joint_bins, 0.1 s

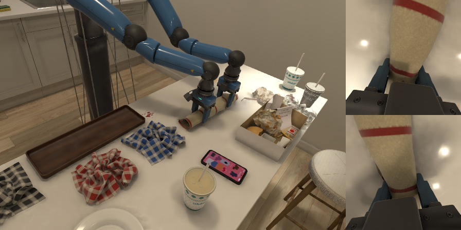R joints -24 54 30 0 -85 -63, 651 39 946, -1 0 -100, 100 -6 -1, 51. L joints 1 40 58 0 -98 -95, 658 230 945, 0 0 -100, -100 6 0, 52. Torso joints 753. Base. Camera 1044 -642 1560, -49 61 -63, 73 68 9

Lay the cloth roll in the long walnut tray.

128 128 129 128 127 128 112 128 128 129 128 127 128 116 128 128 128 128
